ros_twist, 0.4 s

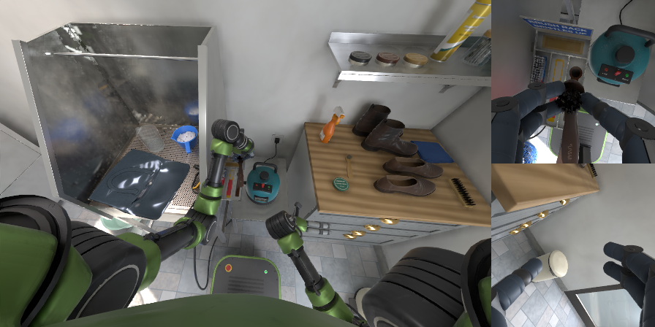R 303 -282 954, 8 -94 -33, -38 -34 86, 66, tips 0 -42 145, 12 41 146, -12 40 146. L 563 68 1038, 22 13 -97, 9 -99 -11, 15, tips 0 15 145, 12 -17 146, -12 -17 147. Base. Head 5 55. Camera 104 6 1655, 57 5 -82, 9 -100 0

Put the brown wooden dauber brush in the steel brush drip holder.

right_twist: {linear: {x: 0.000, y: -0.001, z: 0.000}, angular: {x: 0.00, y: 0.00, z: 0.00}}
right_gripper: {position: 0.066}
right_thumb: {thumb_x: 0.000, thumb_y: 0.000, thumb_z: 0.000}
right_index: {index_x: 0.000, index_y: 0.000, index_z: 0.000}
right_middle: {middle_x: 0.000, middle_y: 0.000, middle_z: 0.000}
left_twist: {linear: {x: 0.030, y: 0.014, z: -0.223}, angular: {x: 0.25, y: 0.41, z: -0.21}}
left_gripper: {position: 0.001}
left_thumb: {thumb_x: 0.000, thumb_y: 0.000, thumb_z: 0.000}
left_index: {index_x: 0.000, index_y: 0.000, index_z: 0.000}
left_middle: {middle_x: 0.000, middle_y: 0.000, middle_z: 0.000}
cmd_vel: {linear: {x: 0.000, y: 0.000}, angular: {z: 0.000}}
head: {pan: 0.00, tilt: 0.00}
